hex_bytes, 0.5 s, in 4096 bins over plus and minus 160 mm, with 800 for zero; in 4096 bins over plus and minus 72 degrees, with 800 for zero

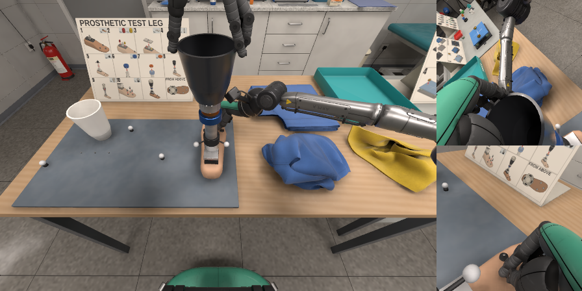R -17 408 398, -42 88 -21, -49 -2 87, 0, tips 9 51 121, 18 48 125, 6 44 73, -9 41 65, -21 40 59. L -18 117 304, 0 100 0, -100 0 8, 96, tips 14 10 124, 20 -105 125, 4 -102 126, -12 -98 121, -28 -97 106. Base. Head 0 42. Camera 1267, 0 77 64, 100 0 0

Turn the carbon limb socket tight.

800800800800800800FFF80681E8018047E27FA8008027DA7F38017D080A7FF7D57FC7ED7FF7FE80E1930008028527D58097E57EC8007AB7E780077F7E78037BA7D7800800800800800
